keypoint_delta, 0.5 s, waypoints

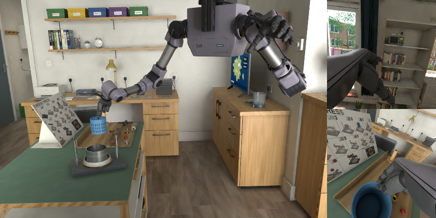R -408 439 1623, -29 95 -11, -24 4 97, 0, tips 15 40 124, 21 52 126, 5 51 125, -12 43 55, -28 40 51. L 293 9 839, -60 59 -54, -34 42 84, 96, tips 15 12 123, 26 -105 124, 5 -106 125, -16 -106 122, -40 -102 103. Base. Camera 607, -1 24 97, 100 2 0

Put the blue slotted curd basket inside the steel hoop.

R514468318518499481505499475t505532483i498481491m500485492r500499501l500499501 L500500500500500500500500500 B500500500
